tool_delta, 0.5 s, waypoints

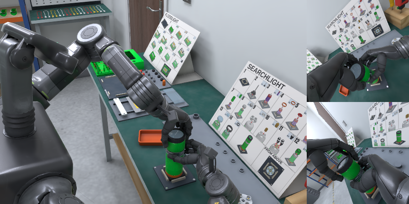R 72 622 709, -80 25 54, 56 -1 83, 50, tips 17 15 124, 23 81 126, 5 79 126, -12 78 121, -27 75 109. L 67 581 715, -1 100 0, -83 0 -57, 62, tips 15 -8 124, 21 -85 126, 4 -85 125, -12 -86 122, -28 -88 109. Base. Camera 1533, 0 53 85, 100 0 0

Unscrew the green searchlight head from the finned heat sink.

R493500502500499501485t496550480i498470493m499484496r499494499l500500500 L501500501500500618499t500500500i500499500m500500500r500500500l500500500 B500500500
